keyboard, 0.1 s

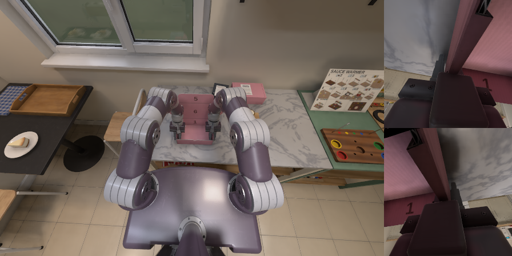R 136 830 408, 3 93 -37, 100 -4 -1, 17. L -97 839 415, -6 94 -33, 100 5 -5, 20. Base. Camera 860, 0 86 51, 100 0 0

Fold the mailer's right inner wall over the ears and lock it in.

R> a1 f2 x3
